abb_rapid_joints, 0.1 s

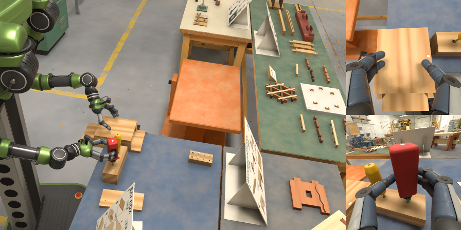R joints -1 -44 116 100 -43 -14, 381 -139 953, 99 5 -14, 5 -100 -1, 36, tips 0 -23 143, 12 29 147, -12 30 147. L joints -4 -32 130 45 -77 58, 371 114 907, 61 -12 -79, -30 -95 -8, 78, tips 0 49 145, 12 -46 147, -12 -47 147. Torso joints 677. Base. Camera 454 -1262 2108, 13 76 -64, 99 -9 9
T_ROB_R: MoveAbsJ [-0.7,-43.8,116.3,100.3,-42.9,-13.7], vmax, fine, tool0;
T_ROB_R: g_MoveTo 35.7;
T_ROB_R: Set_thumb [0.0,-23.0,142.9];
T_ROB_R: Set_index [11.5,29.4,147.0];
T_ROB_R: Set_middle [-11.5,30.2,147.2];
T_ROB_L: MoveAbsJ [-4.0,-32.1,129.5,44.7,-76.5,58.4], vmax, fine, tool0;
T_ROB_L: g_MoveTo 78.3;
T_ROB_L: Set_thumb [0.0,48.5,145.3];
T_ROB_L: Set_index [11.5,-46.3,146.7];
T_ROB_L: Set_middle [-11.5,-47.3,147.0];
Set_torso [677.3];
Set_base [0.0,0.0,0.0];

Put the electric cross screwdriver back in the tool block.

T_ROB_R: MoveAbsJ [-1.1,-43.5,115.1,101.4,-42.6,-15.0], vmax, fine, tool0;
T_ROB_R: g_MoveTo 21.1;
T_ROB_R: Set_thumb [0.0,9.9,125.9];
T_ROB_R: Set_index [11.5,1.2,137.9];
T_ROB_R: Set_middle [-11.5,0.2,136.4];
T_ROB_L: Set_thumb [0.0,49.0,145.3];
T_ROB_L: Set_index [11.5,-46.7,146.7];
T_ROB_L: Set_middle [-11.5,-46.9,147.0];
Set_base [0.0,-0.1,0.0];
